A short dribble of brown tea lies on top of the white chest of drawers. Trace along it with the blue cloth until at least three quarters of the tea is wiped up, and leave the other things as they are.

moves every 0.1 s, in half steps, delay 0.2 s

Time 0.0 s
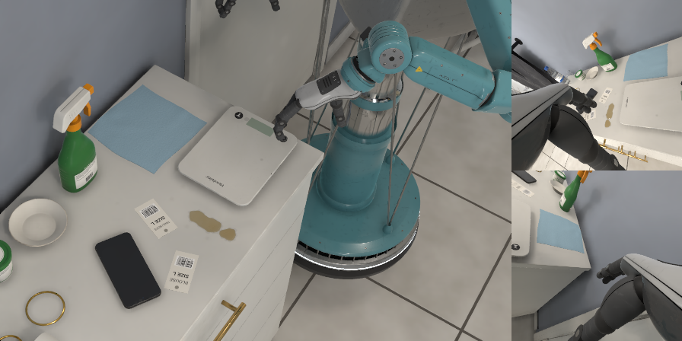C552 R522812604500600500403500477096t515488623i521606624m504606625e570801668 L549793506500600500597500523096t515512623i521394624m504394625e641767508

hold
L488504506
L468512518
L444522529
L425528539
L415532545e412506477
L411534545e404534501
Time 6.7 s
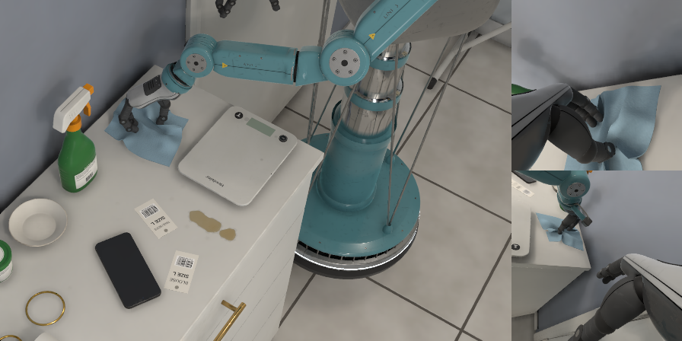C552 R522812604500600500403500477096t515488623i521606624m504606625e570801668 L470844547499600500597501523036t515481624i521431626m504429625e565784542

Lt501495500i500506500m500504500
Lt501495500i500506500m500504500
Lt500495500i500506500m500504500
Lt500495500i500506500m500504500
Lt500494500i500506500m500504501
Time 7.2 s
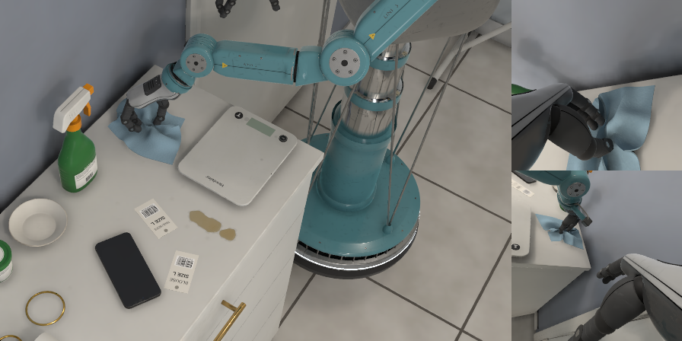C552 R522812604500600500403500477096t515488623i521606624m504606625e570801668 L470844547499600500597501523022t515474625i521439626m504436625e565784542

Lt500495500i500506500m500504501
Lt500494500i500507500m500505500
Lt500494500i500507499m500506500
Lt500494499i500507498m500506499
Lt500494500m500506500
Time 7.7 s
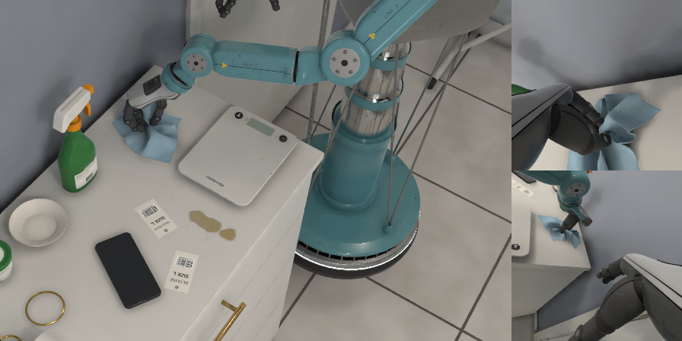C552 R522812604500600500403500477096t515488623i521606624m504606625e570801668 L470844547499600500597501523008t515467625i521447626m504442626e565784542

Lt500493500m500506500
Lt500498500i500501500m500505500
Lt500499499m500506499
Lt502480493i499511496m500506497
Lt504465485i497521490m501510494
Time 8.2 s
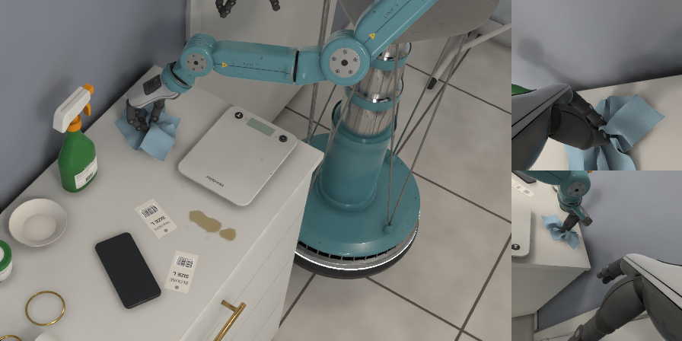C552 R522812604500600500403500477096t515488623i521606624m504606625e570801668 L470844547500600500597500523001t515465626i521449626m504449626e565784542

Lt506454475i496527484m501513491
Li496527485
hold
hold
hold
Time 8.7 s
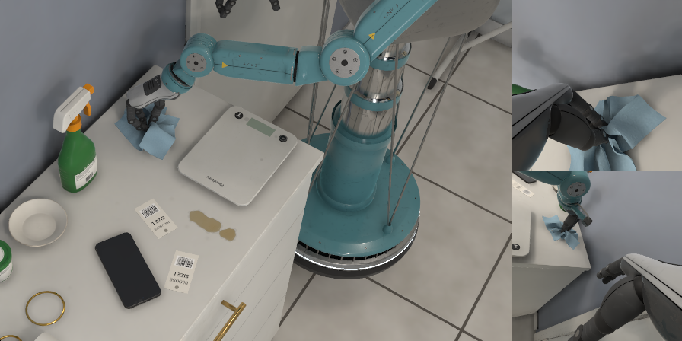C552 R522812604500600500403500477096t515488623i521606624m504606625e570801668 L470844547500600500597500523000t516463625i522450626m505450626e565784542

L502482498i496528484
L502456498
L500428498500492500500m500514492
L504412492500484500500
L516410474500478500500e508490470
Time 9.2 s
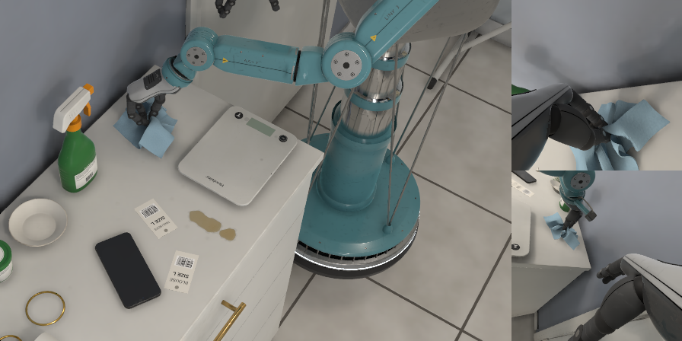C552 R522812604500600500403500477096t515488623i521606624m504606625e570801668 L471838547500600500597500523000t516463625i522450626m505450625e566784540

L533422452500476500500
L549450431500476498500
L557478417500476498500
L561494411500476498500
L561500411500476500500
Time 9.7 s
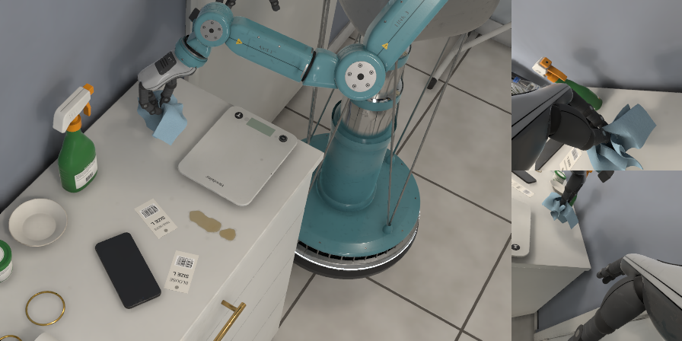C552 R522812604500600500403500477096t515488623i521606624m504606625e570801668 L479819535500600500590500543000t516463625i522450626m505450625e571783532

L561500411500476500500
L561500411500476500500
L561500411500476498500
L561502411500476498500
L561500411500474500500e551486465
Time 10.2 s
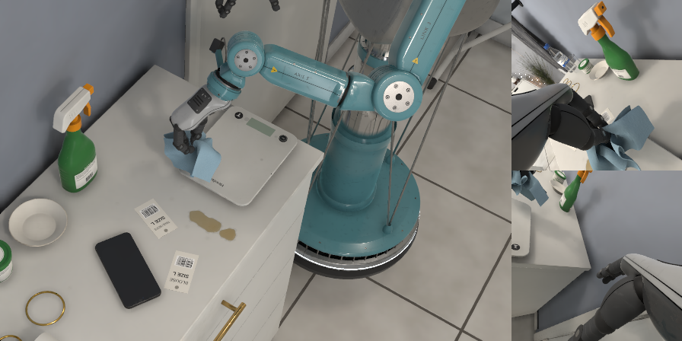C552 R522812604500600500403500477096t515488623i521606624m504606625e570801668 L496818511500600500578500562000t516463625i522450626m505450626e586784521

L561502411498474500500
L561504413498476500500
L557512419500478498500
L539528443500480498500
L520540470500484500500
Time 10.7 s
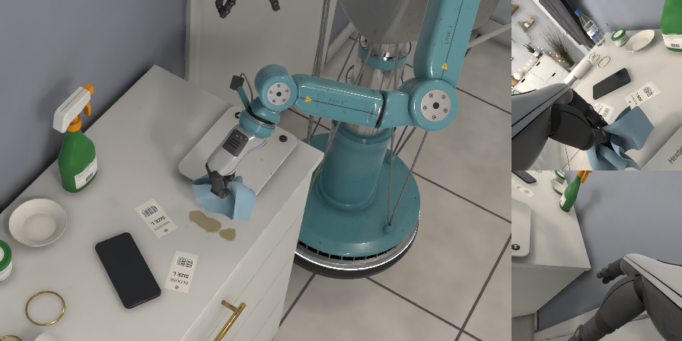C552 R522812604500600500403500477096t515488623i521606624m504606625e570801668 L512819487500600500562500578000t515463625i522450626m505450626e600781512

L508530490
hold
hold
hold
hold
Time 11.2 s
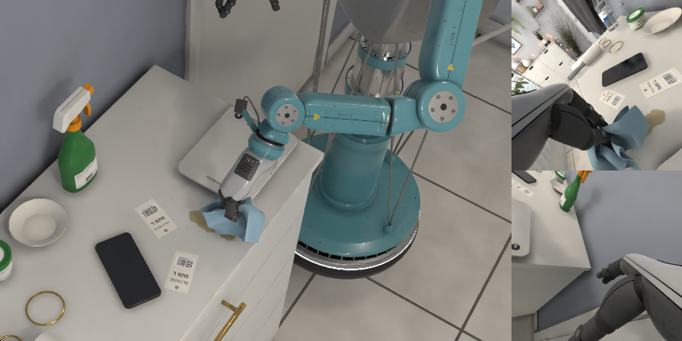C552 R522812604500600500403500477096t515488623i521606624m504606625e570801668 L517825481500600500555500584000t515463625i522450626m505450626e603781512

hold
L498500500
hold
hold
hold
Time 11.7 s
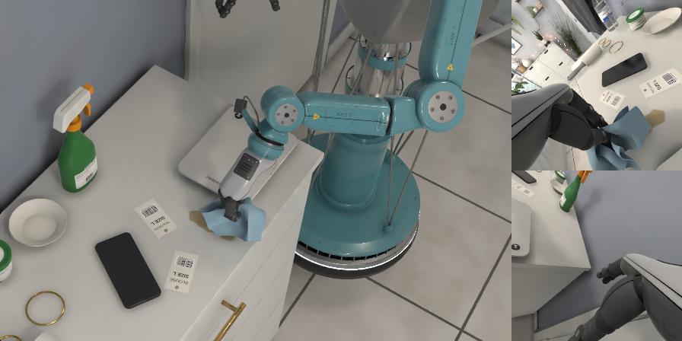C552 R522812604500600500403500477096t515488623i521606624m504606625e570801668 L516825481500600500555500584000t515463625i522450626m505450626e603782512

hold
L500524500
L500550500
L500564502
L500566500
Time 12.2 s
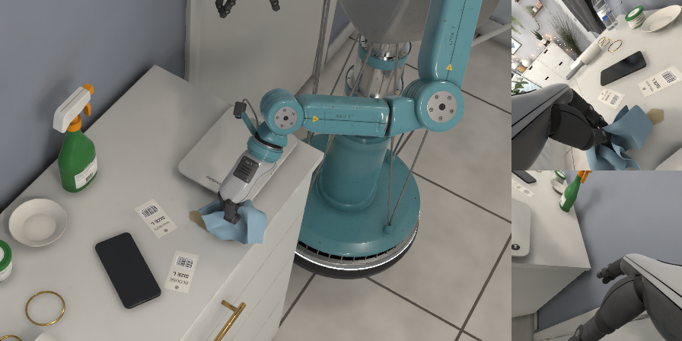C552 R522812604500600500403500477096t515488623i521606624m504606625e570801668 L516829481500600500555500584000t515463625i522450626m505450626e603782513

L500556500
L498540502
L490524508
L480512514
L472504520
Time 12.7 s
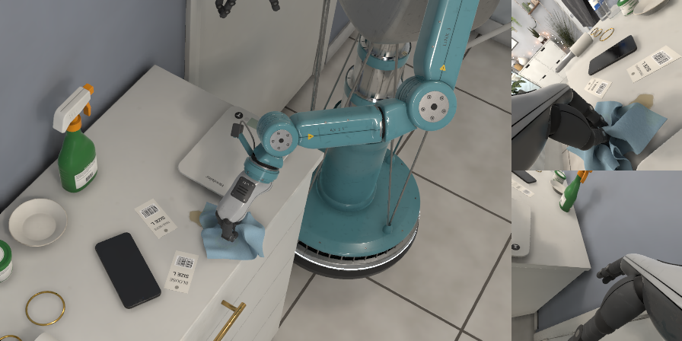C552 R522812604500600500403500477096t515488623i521606624m504606625e570801668 L516843481500600500555500584000t515463625i522450626m505450626e601786517

L470502520
L470502520
L472502520
L470502520
L470502520
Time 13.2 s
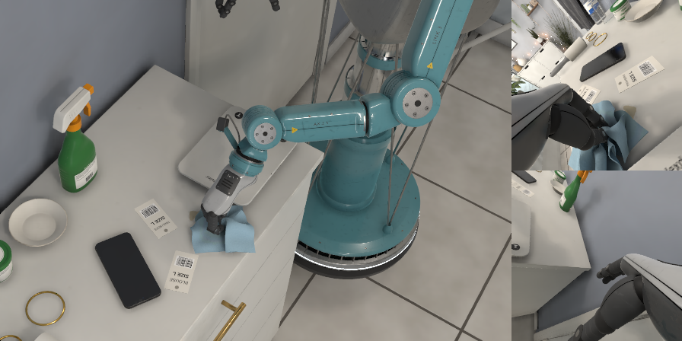C552 R522812604500600500403500477096t515488623i521606624m504606625e570801668 L508844486500600500555500584000t515463625i522450626m505450626e594787521

L470502520
L470502520
L470502520
L474502518
L484502512
